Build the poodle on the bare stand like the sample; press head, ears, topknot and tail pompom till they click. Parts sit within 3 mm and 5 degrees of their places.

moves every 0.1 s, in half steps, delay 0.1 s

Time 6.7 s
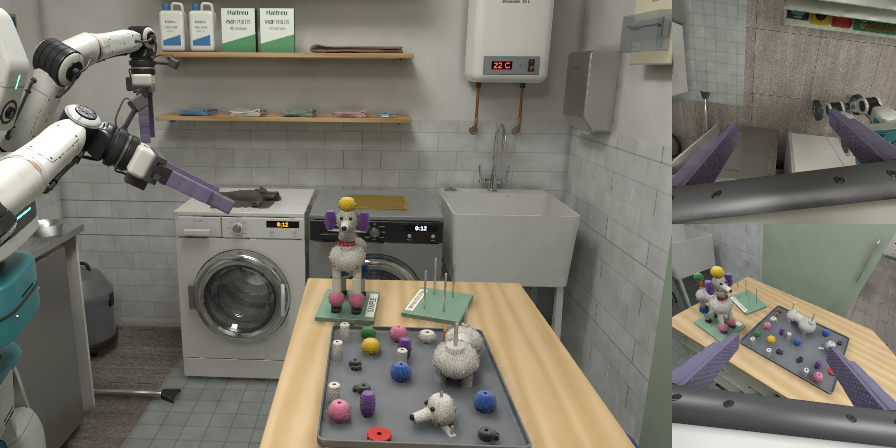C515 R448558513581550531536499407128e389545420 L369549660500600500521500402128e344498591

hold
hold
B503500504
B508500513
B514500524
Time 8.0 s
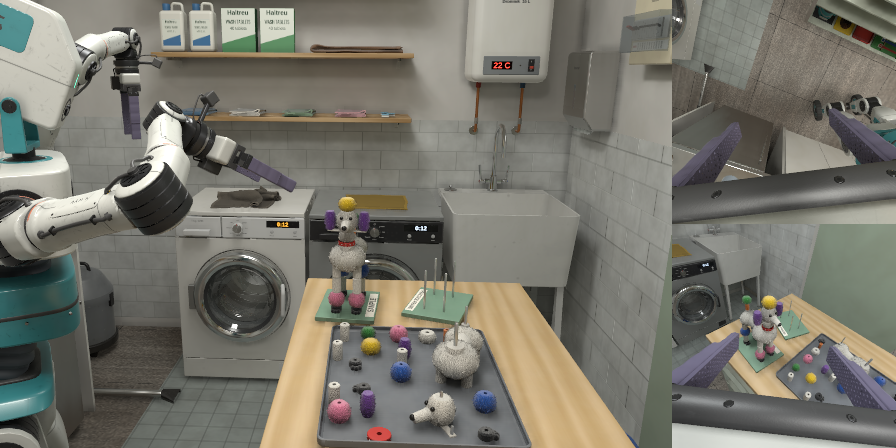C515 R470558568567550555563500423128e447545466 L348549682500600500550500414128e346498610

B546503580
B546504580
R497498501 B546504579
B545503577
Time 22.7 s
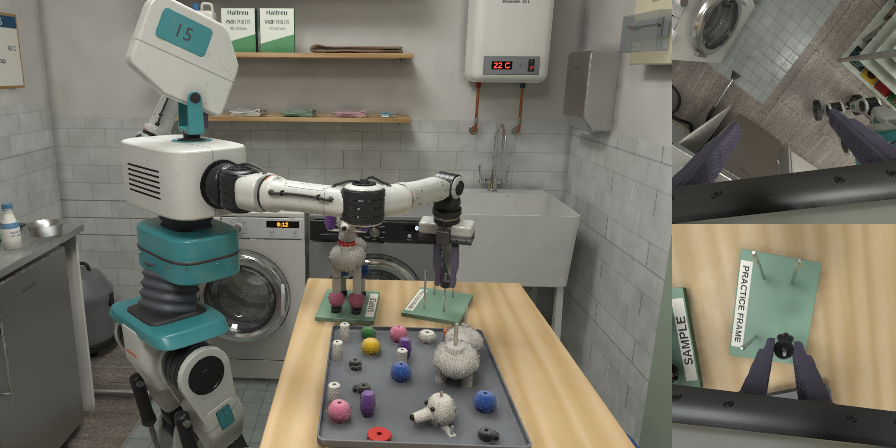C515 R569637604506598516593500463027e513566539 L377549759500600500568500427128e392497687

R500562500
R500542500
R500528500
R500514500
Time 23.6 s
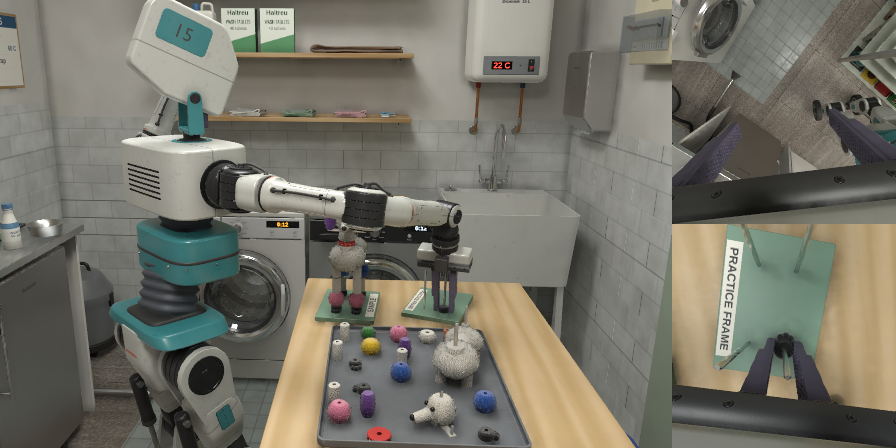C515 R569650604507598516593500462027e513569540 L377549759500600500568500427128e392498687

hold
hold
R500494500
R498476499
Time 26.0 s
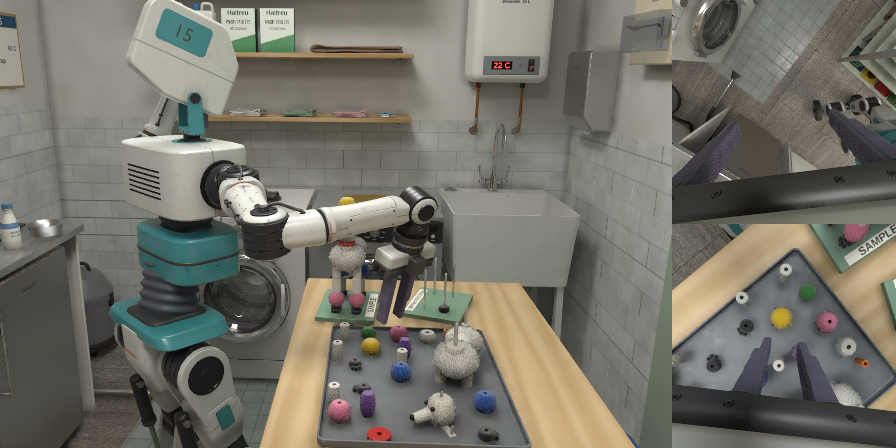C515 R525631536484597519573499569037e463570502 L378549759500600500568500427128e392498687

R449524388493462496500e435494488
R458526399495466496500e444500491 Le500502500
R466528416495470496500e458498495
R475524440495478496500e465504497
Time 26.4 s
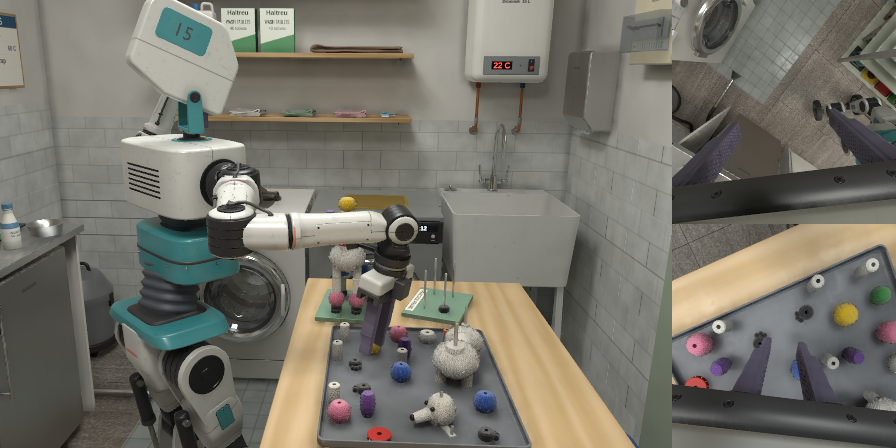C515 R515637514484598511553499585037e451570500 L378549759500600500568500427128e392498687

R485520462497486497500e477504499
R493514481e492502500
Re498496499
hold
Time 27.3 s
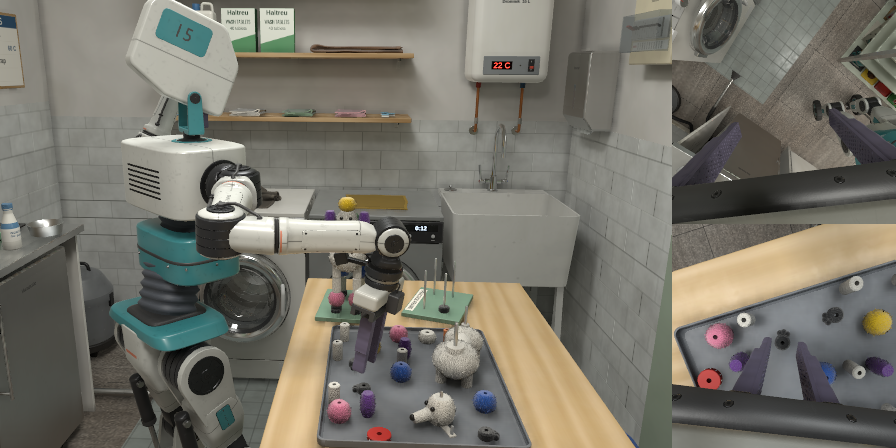C515 R513640509485598508547500588037e448570499 L377549759500600500568500427128e392498687

R501548498500496500500
R501550498e504514501
R500542500e497518501
R500528500
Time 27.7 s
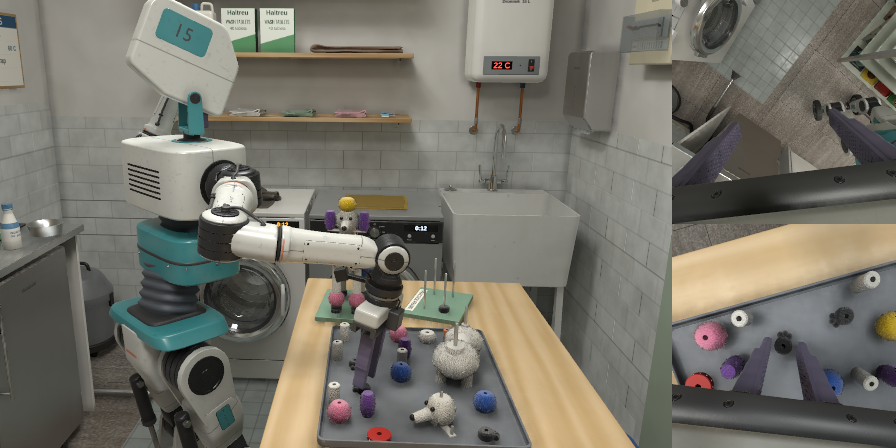C515 R513650509484598508545500589037e449573500 L377549759500600500568500427128e392498687

R500514500
hold
hold
R500500500500500500480
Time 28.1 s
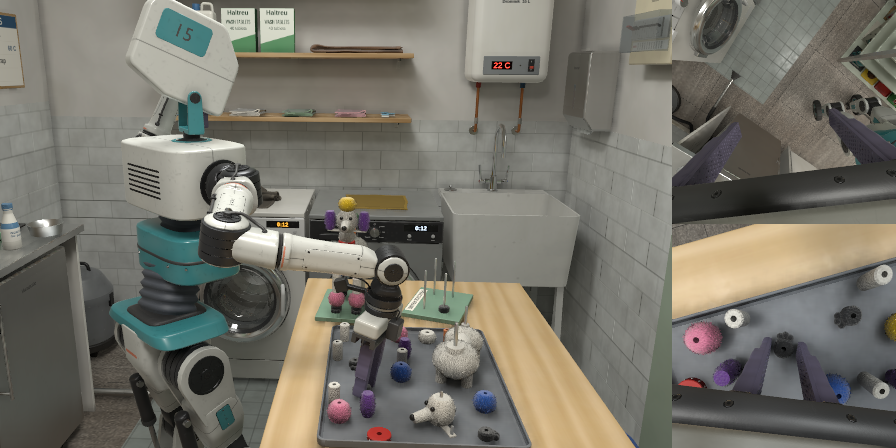C515 R513653509484598508545500589037e450573500 L377549759500600500568500427128e392498687

hold
hold
hold
hold
hold
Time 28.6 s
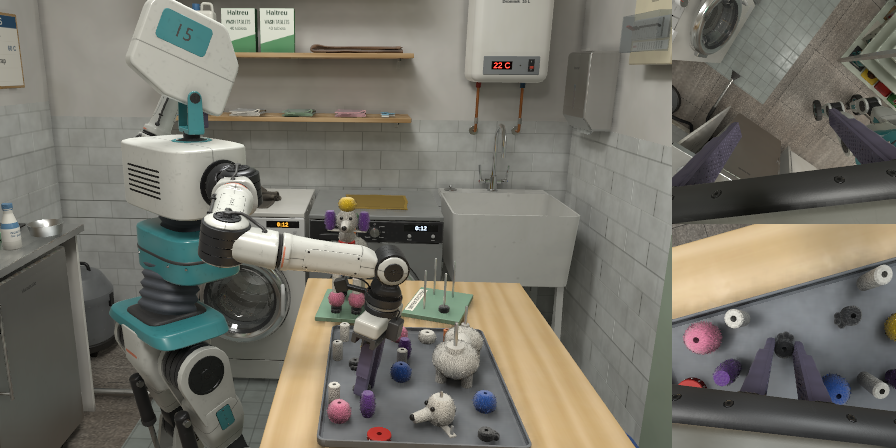C515 R513653509484598508545500589027e450573500 L377549759500600500568500427128e392498687

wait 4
R500476500
R500450500
R501440504500504500500
R502444513500508500500e498492499
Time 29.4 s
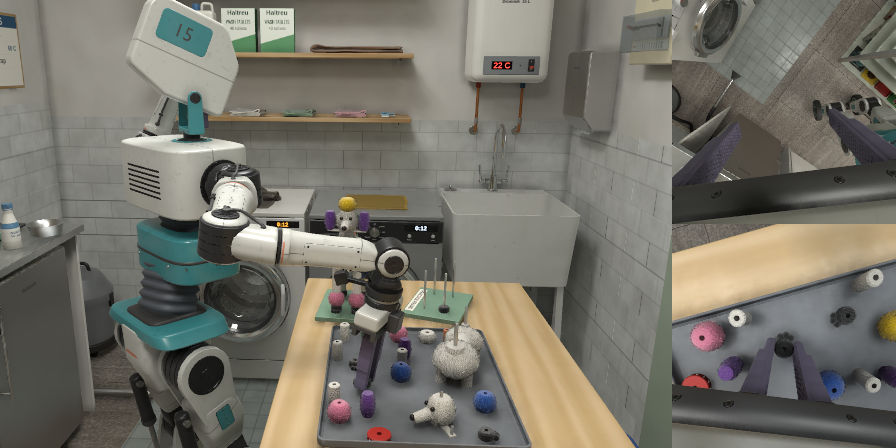C515 R513646509485598508545500589027e449570499 L377549759500600500568500427128e392498687

R508456540503518505500
R516468568504528508500
R526474596506536508500
R534476613508542507500e548508507
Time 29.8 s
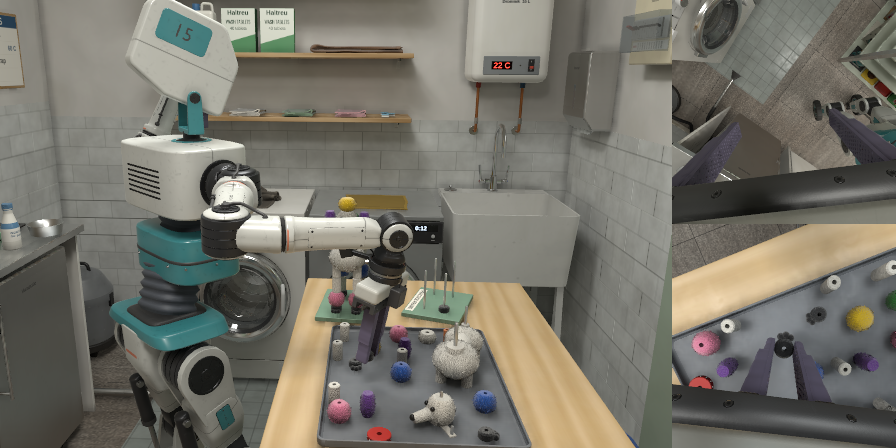C515 R516637520483598512559500581027e454569500 L377549759500600500568500427128e392498687

R544480621508546507500e562508511
R553482617506548506500e569506515
R565486613505548504500
R575490607506548500500
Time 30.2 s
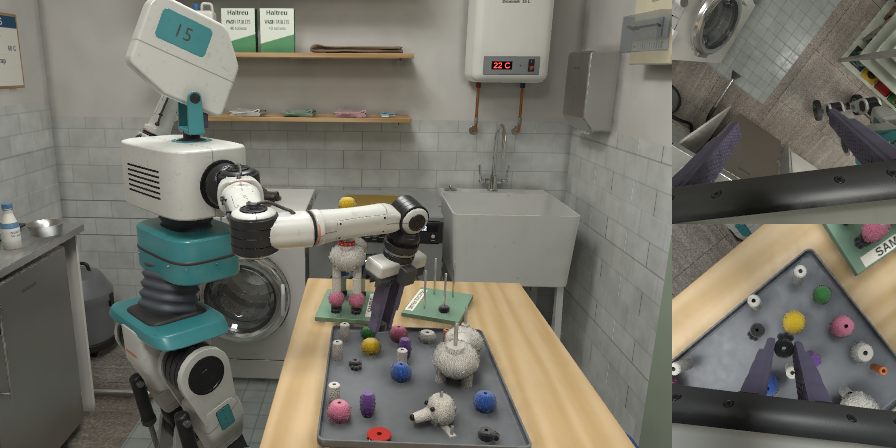C515 R526632545484596522583501556027e469570503 L378549759500600500568500427128e392498687

R581490603504548499500
R584486600503548499500
R577476602499548497500e575496542
R566466602497546497500
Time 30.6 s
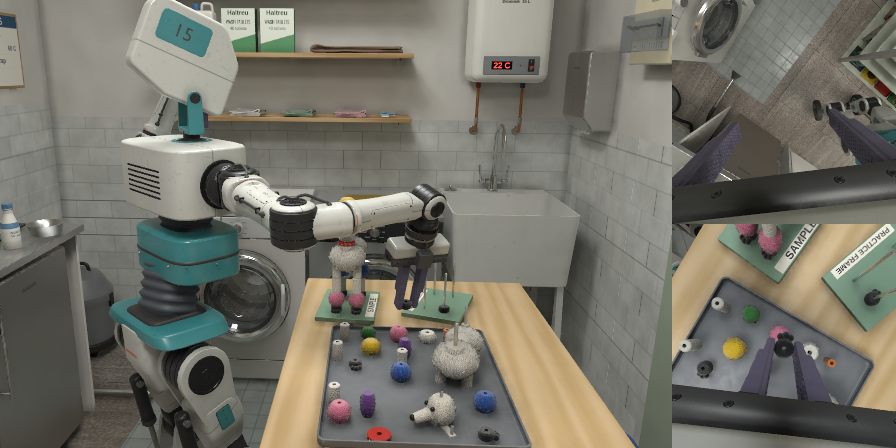C515 R543629568493596528597501524027e486568511 L378549759500600500568500427128e392498687

R553452605494546498500
R539446604494546500500
R527444601492544500500
R521450594492540500500
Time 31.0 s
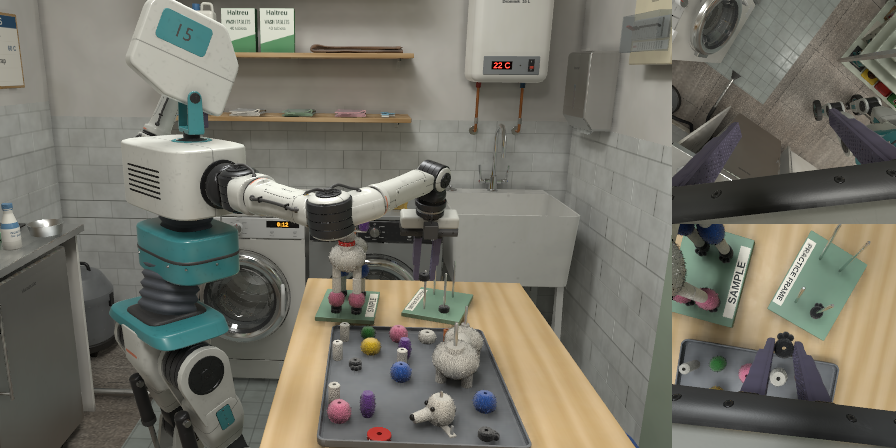C515 R554619591502597524599500490027e502565524 L377549759500600500568500427128e392498687

R515470580494534500500
R510492562496526501500
R507514538496520501500
R503528518497514501500
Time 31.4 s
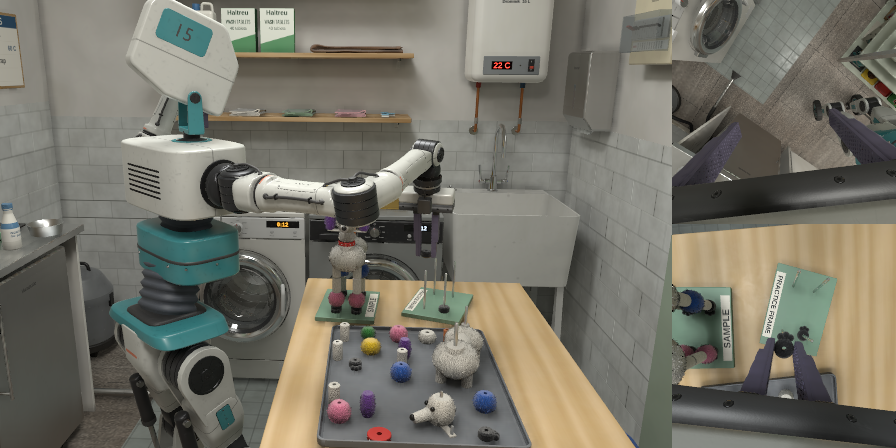C515 R556614607507598518594500467027e510563535 L377549759500600500568500427128e392498687

R503522505499508502500
hold
hold
hold
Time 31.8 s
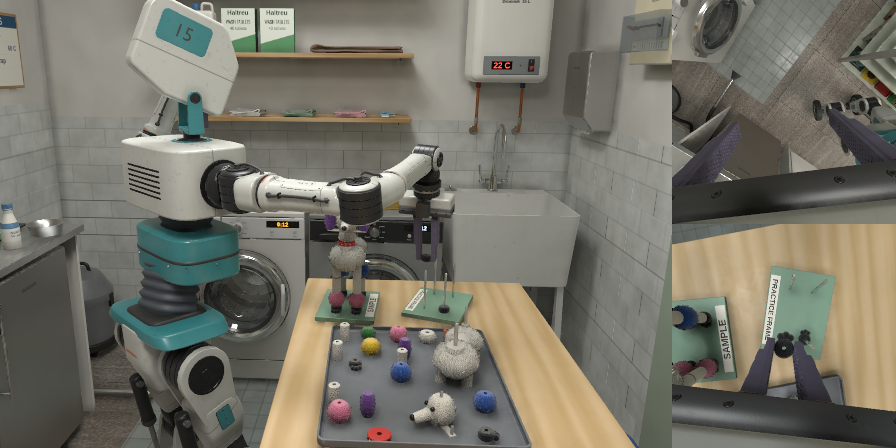C515 R557618608507598517593500462027e511564536 L377549759500600500568500427128e392498687

R500516500
R500532500
R498534499
R498526499
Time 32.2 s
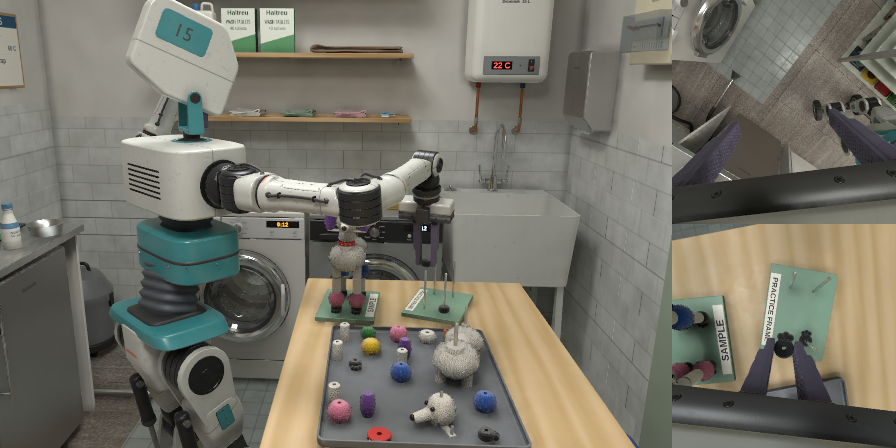C515 R557623608506598516593500462027e511565535 L378549759500600500568500427128e392498687

R500522500
R500522500
R500536500
R500550500
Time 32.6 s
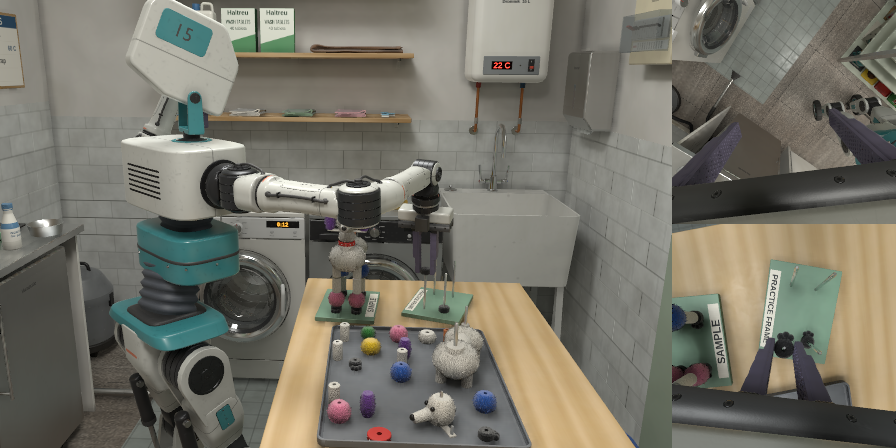C515 R557628608507598516593500462027e510566535 L377549759500600500568500427128e392498687

R500564500
R500574500
R500572500e503506503
R500562500e505504506
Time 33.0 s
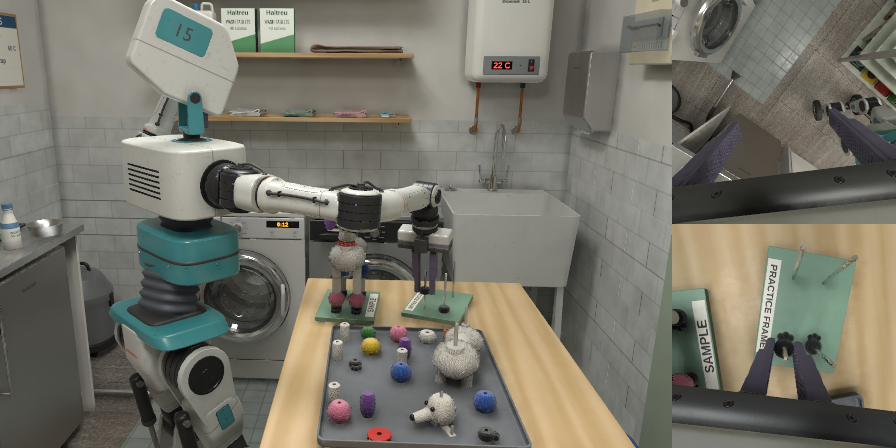C515 R557644608506598516593500462027e511568536 L377549759500600500568500427128e392498687

R500544500e505502506
R500528500
R500512500
R501504498
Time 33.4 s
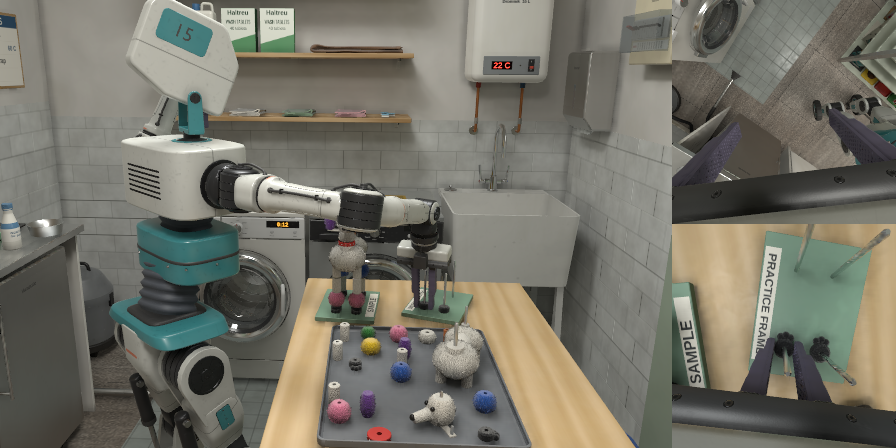C515 R557650608507598517593500462027e511568536 L377549759500600500568500427128e392498687

hold
hold
R500500500498500499510
hold
hold
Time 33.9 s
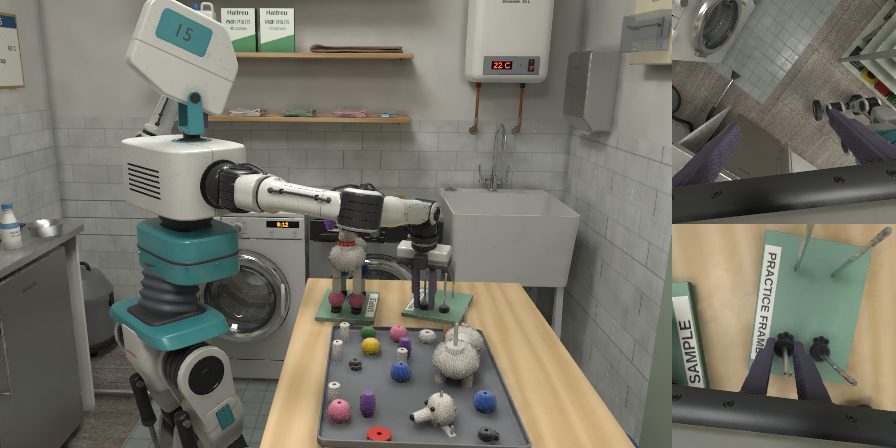C515 R557650608507598516593500462027e511568536 L377549759500600500568500427128e392498687

hold
hold
hold
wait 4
R500486500
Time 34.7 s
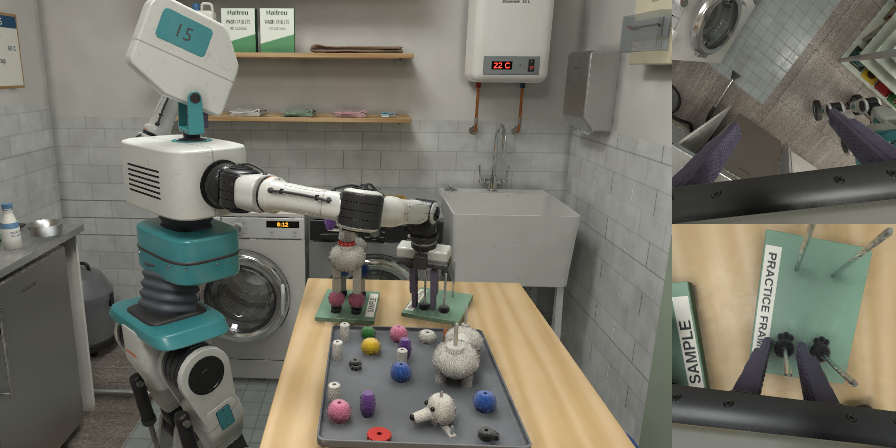C515 R557650608507598516593500462037e511568537 L377549759500600500568500427128e392498687

R500462500
R500434500
R500410500
R500404500
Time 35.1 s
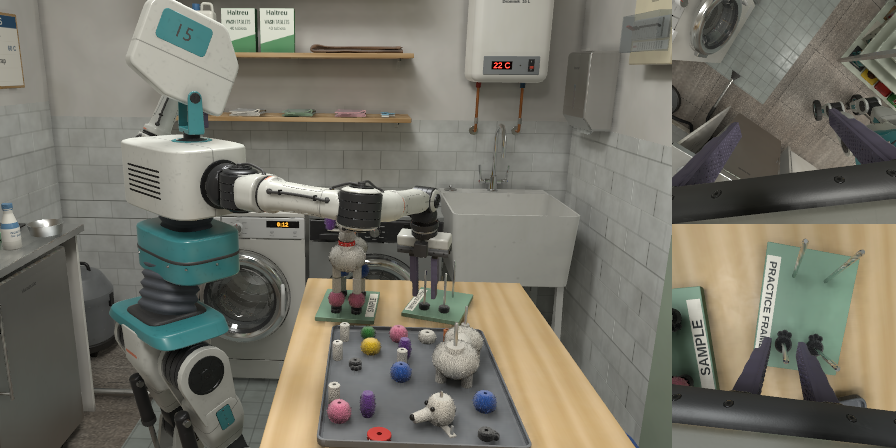C515 R557637608507598516593500462037e510566535 L377549759500600500568500427128e392498687

R500414500500502500500
R496434486497504501500
R492458460495510503500
R489478429490516505500
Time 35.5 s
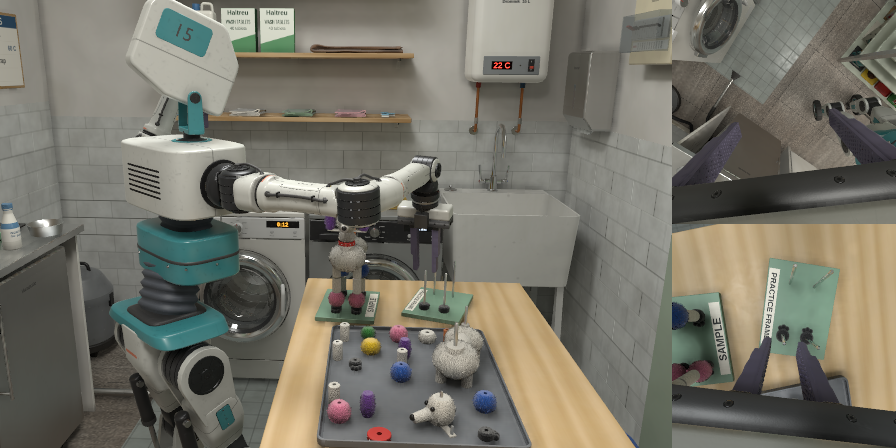C515 R556622604507599514591499459037e509564533 L377549759500600500568500427128e392498687

R482490402487520507500
R479494385487524507500
R479498374487528507500
R478496369489528509500
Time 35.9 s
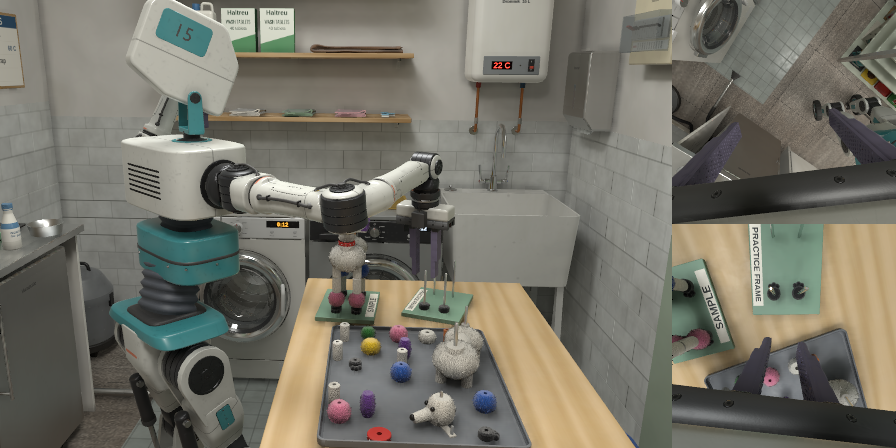C515 R552620580504600504582499443037e500566522 L377549759500600500568500427128e392498687

R480490370491528510500
R484482371494528506500e447512461
R487474374494528505500e448518465
R491468376495528503500e453512469
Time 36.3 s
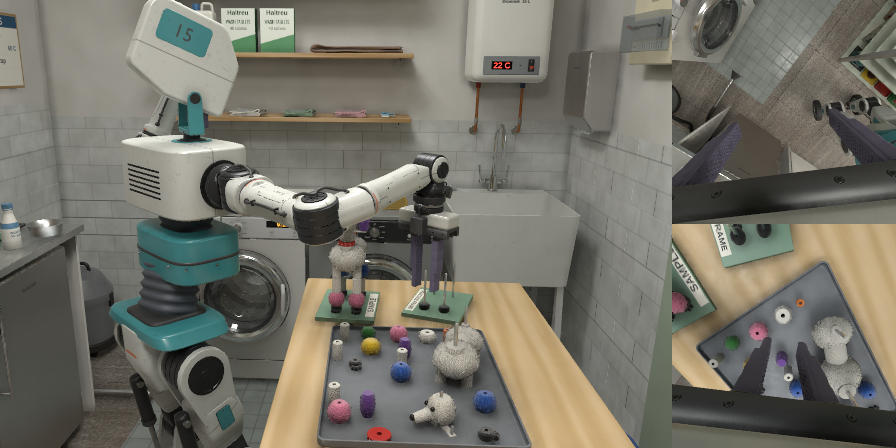C515 R548617552500600500568500427037e488569512 L377549759500600500568500427128e392498687

R494466379497528501500e456492472
R499472376501528498500e452472472 Le501500498
R505482376502528494500e449460476
R513498376503530490500e452454481
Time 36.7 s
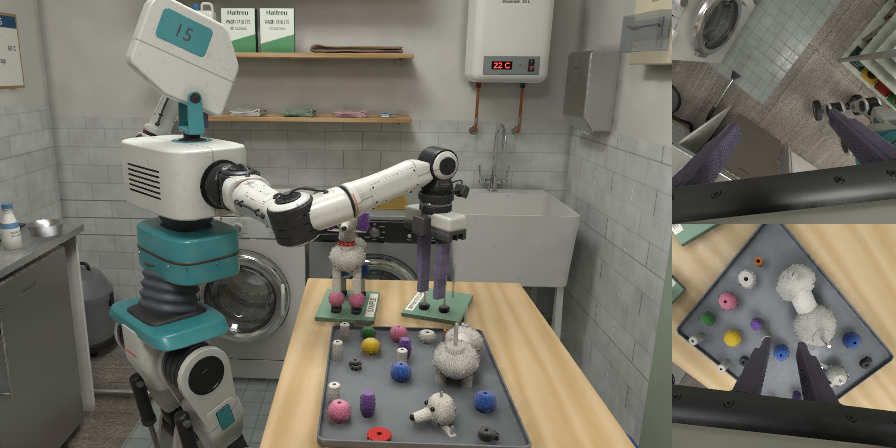C515 R548611525501600501551500414037e477564506 L377549759500600500568500427128e392497687

R523518379504530487500
R531536382505530485500
R537552390505528483500
R541564395505528478500
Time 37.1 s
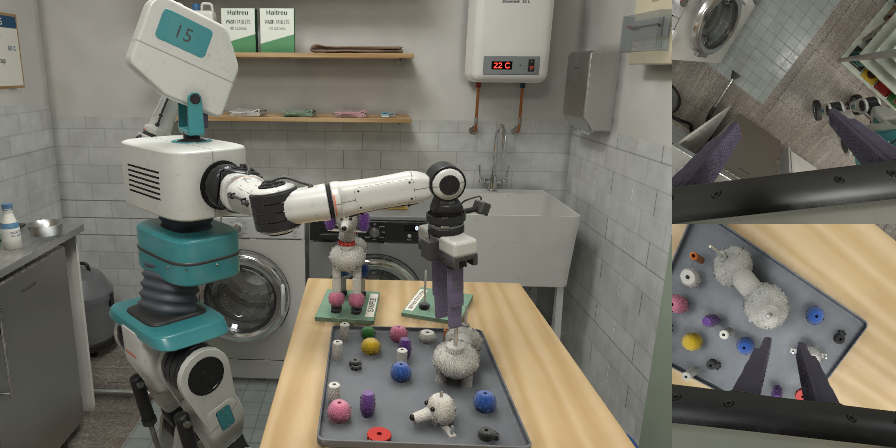C515 R554618499511599504530500405037e472561504 L377549759500600500568500427128e391498687

R544570399503530476500e503530497
R542570406503530478500
R540566420503526478500
R532554439500520481500
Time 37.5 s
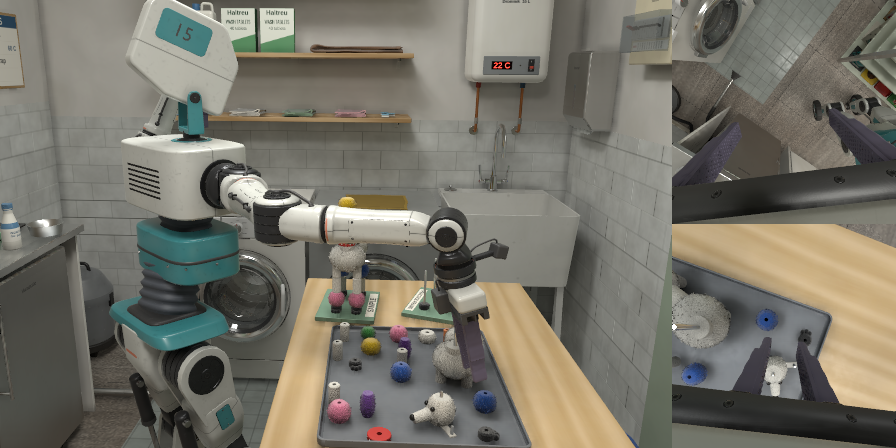C515 R562632478528596503509501400037e474567505 L378549759500600500568500427128e392498687

R523540461498514485500
R515526479499508491500
hold
R502504501
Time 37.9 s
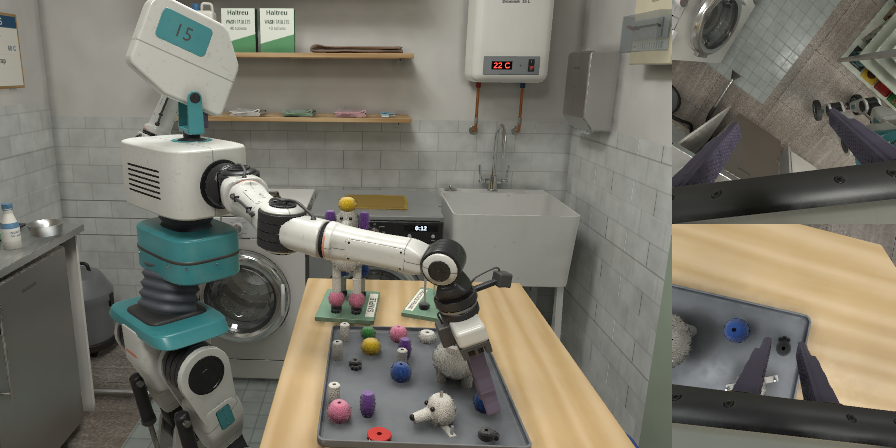C515 R565638472534594500502500400037e475569505 L377549759500600500568500427128e392498687

hold
hold
R503518499500494500500
R503536497501490498500
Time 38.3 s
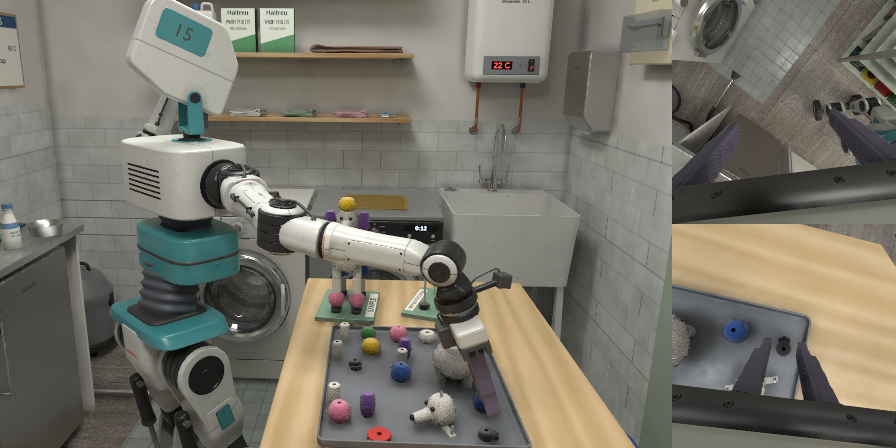C515 R565640472534594501504500400037e475570505 L377549759500600500568500427128e392498687

R503550499
R500554500500498500500
R500544500
R500530500
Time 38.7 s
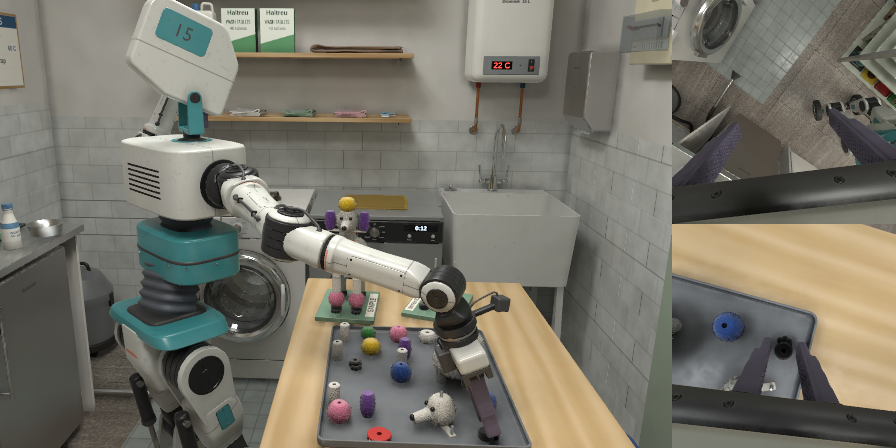C515 R565650472535594502507500400037e477574507 L377549759500600500568500427128e392498687

R500514500
hold
R500500500
R500500500500500500480
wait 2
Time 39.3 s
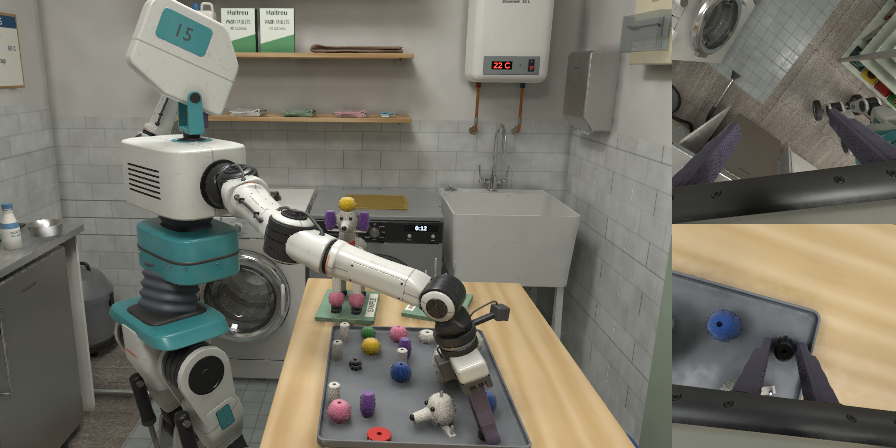C515 R565652472535594502507500400037e478574507 L377549759500600500568500427128e392498687

hold
R500502500
hold
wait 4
R500476500e495498496
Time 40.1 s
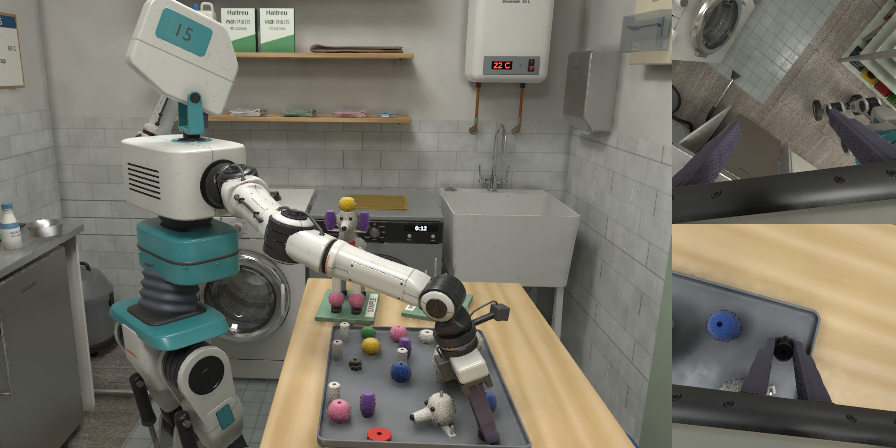C515 R565652472535594502507500400027e478574507 L377549759500600500568500427128e392498687

R500450500
R499438502501498498500
R503438509501496496500
R518444531501492490500
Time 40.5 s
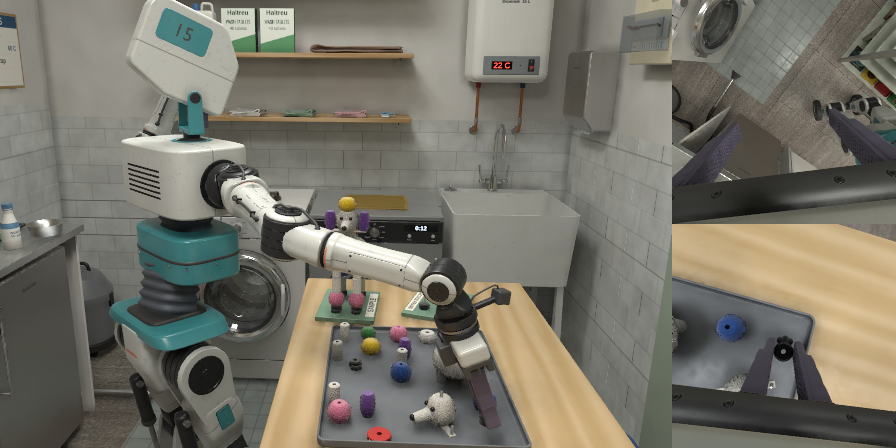C515 R565642472536593503508500400027e475571505 L377549759500600500568500427128e392498687

R530454558503486484500
R542462587503482478500e466512489
R551470606506480475500
R555478620508476473500
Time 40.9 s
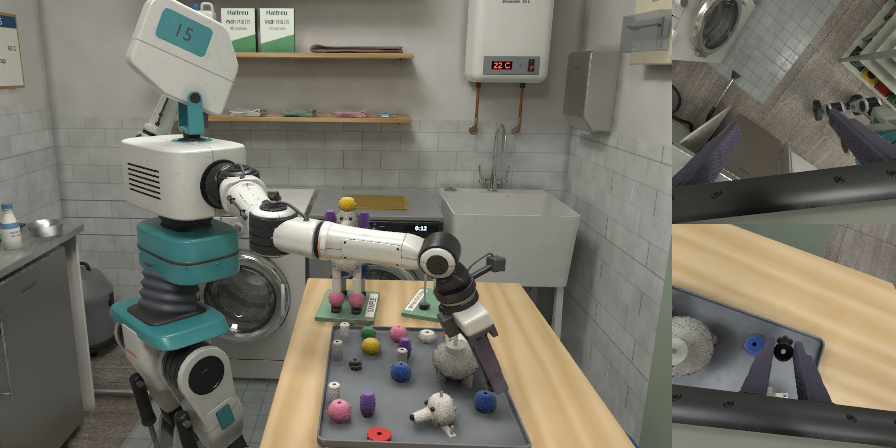C515 R573632487547588508519499402027e469572503 L377549759500600500568500427128e392497687

R554484624508476475500
R549486624507476477500e508516502
R544486627508476482500e515518507
R539488630507476485500e524512510
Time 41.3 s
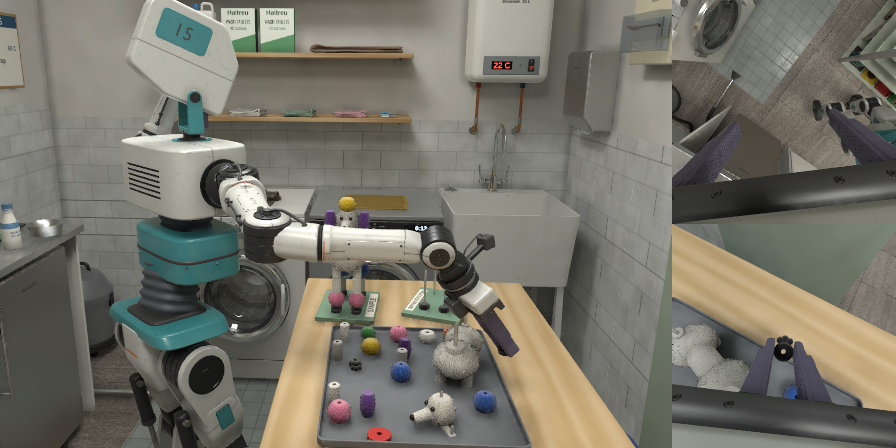C515 R584628514559578522536499407027e470575504 L378549759500600500568500427128e392498687

R535488630506474487500e532504512
R526492630505474491500e539498514
R522492631504476495500e545494518
R515494633503476499500e548490521
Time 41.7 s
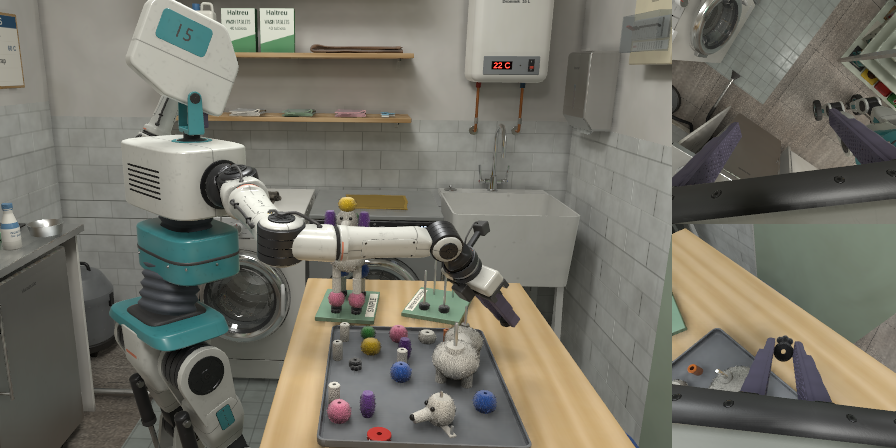C515 R591626543559572536553499415027e478575507 L378549759500600500568500427128e392498687

R509492631500476500500e554488527
R501490630497474503500e559486533
R497484629494474506500
R490484627491476510500
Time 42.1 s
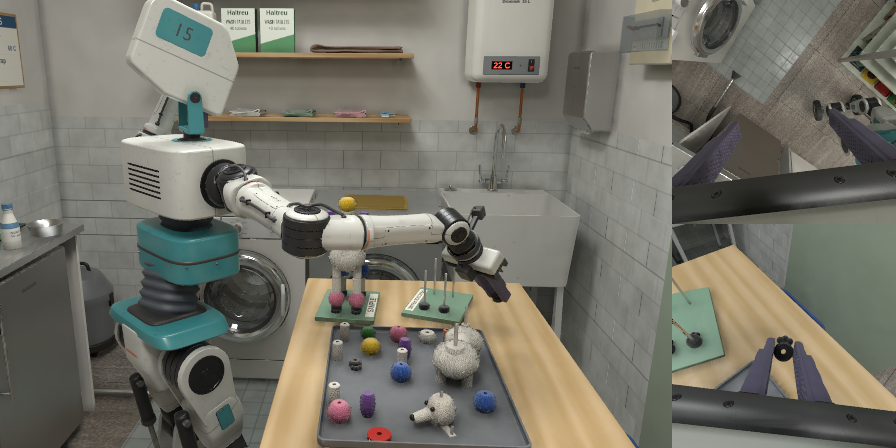C515 R592624571551573546568499426027e490571514 L377549759500600500568500427128e392498687

R485480627488474511500
R478478623486474512500
R474474622483474514500
R473472619481476515500
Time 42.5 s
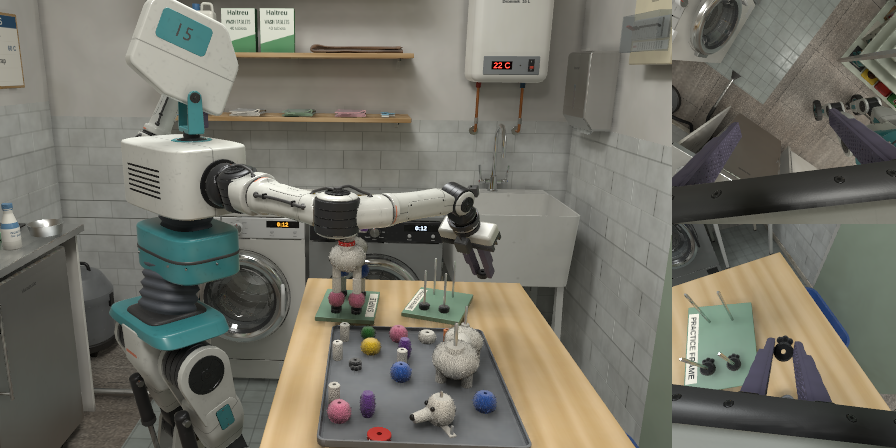C515 R589620599535581546581499441027e505565527 L378549759500600500568500427128e392498687

R470474616479476514500
R472480604478476510500
R476490589481480509500e542470593
R483506562486486506500e528476572
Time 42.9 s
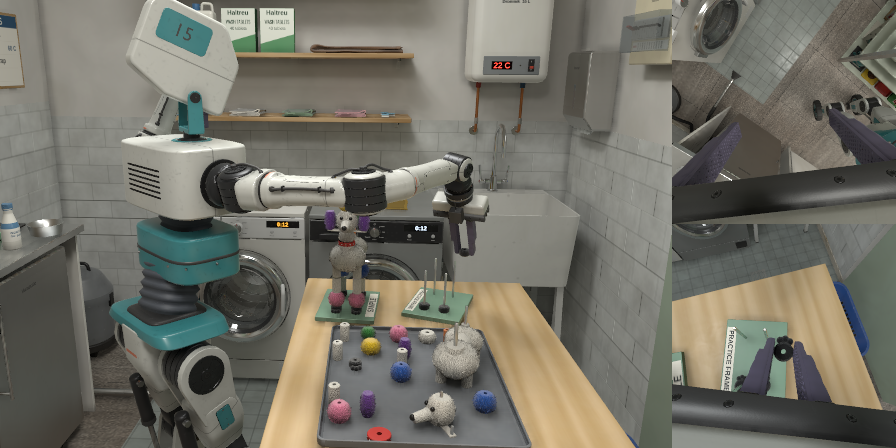C515 R582615623519591537590499456027e517558548 L377549759500600500568500427128e392498687

R491516537491490503500
R495512515
R499506504499500502500
hold
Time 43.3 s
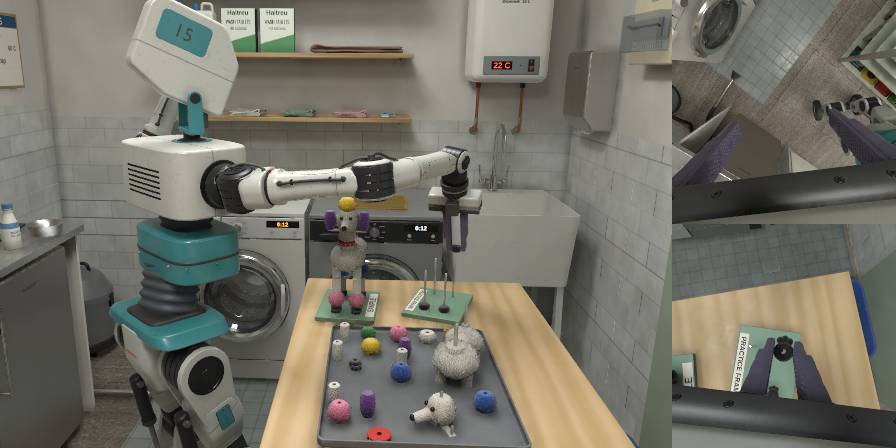C515 R580617630514593533592499462027e519556554 L378549759500600500568500427128e392498687

R500500500
R500502500
R498516499
R498530499498498499500
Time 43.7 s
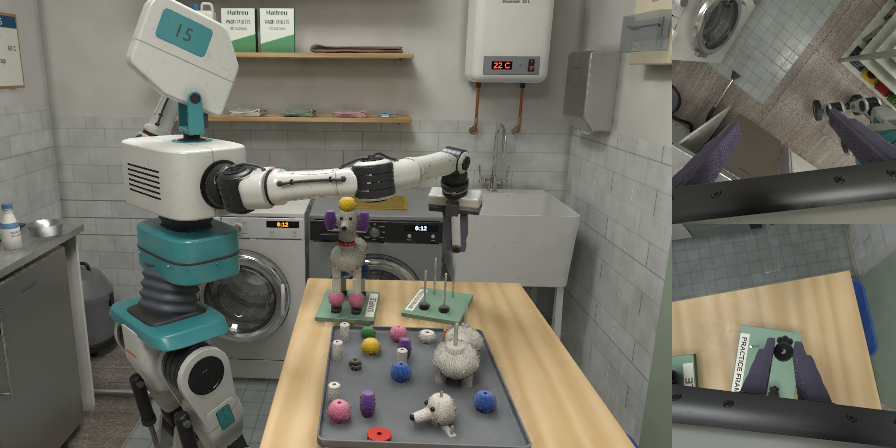C515 R580618630514594533592500462027e519557554 L377549759500600500568500427128e392498687

R498532499
R498524499500500500500
R501522498
R501522498
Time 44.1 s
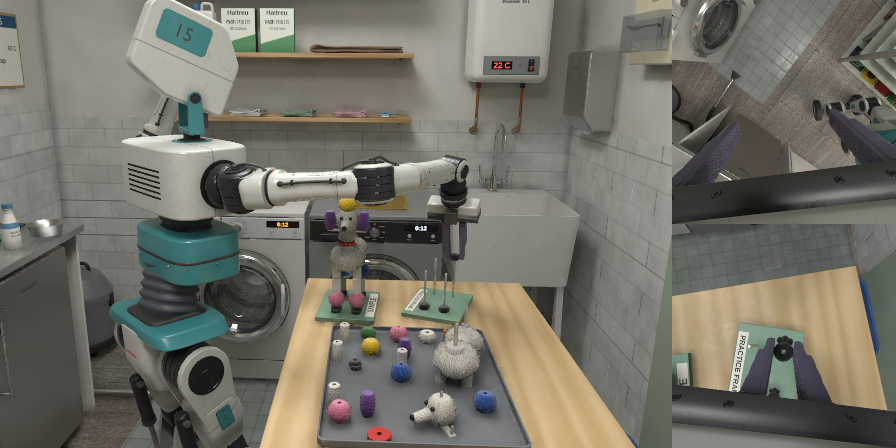C515 R580624630514594532593499462027e519559554 L377549759500600500568500427128e392498687

R500534500
R500548500
R500564500
R500574500
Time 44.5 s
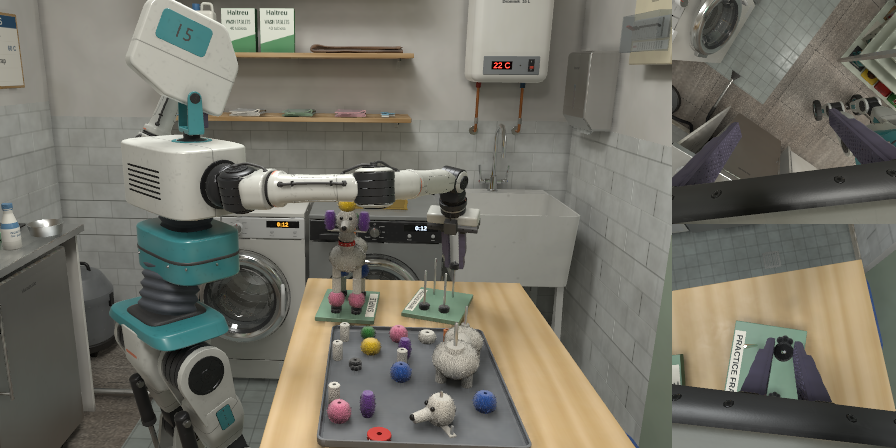C515 R580633630514594532593499462027e519562555 L377549759500600500568500427128e392498687

R500572500
R500562500
R500544500
R500530500
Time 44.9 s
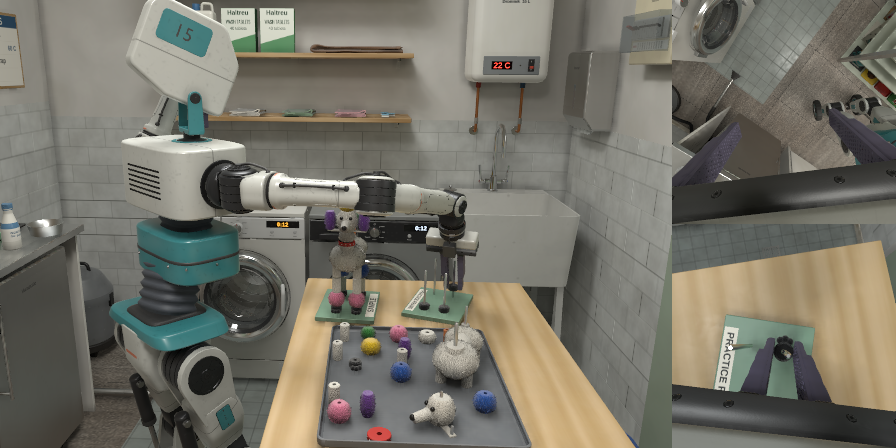C515 R580647630514594532593499462027e520567556 L378549759500600500568500427128e392498687

R500514500
hold
hold
R500500500500500500510
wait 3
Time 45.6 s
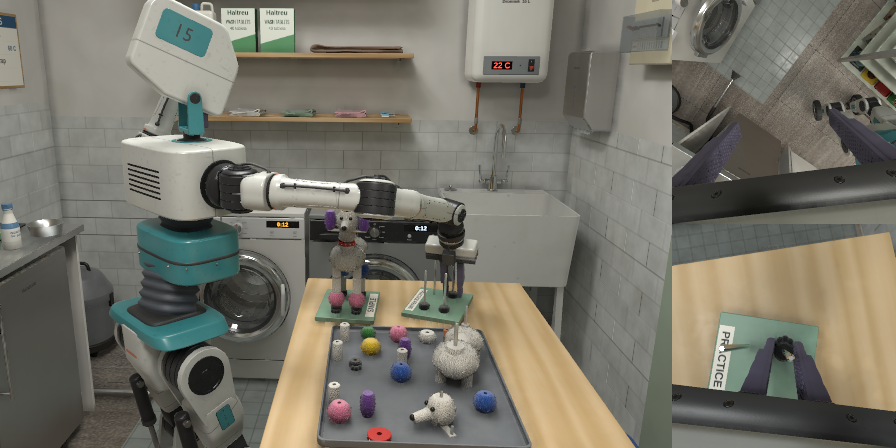C515 R580650630514594532593499462027e520567556 L377549759500600500568500427128e392498687

hold
hold
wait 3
R500498500
R500484500
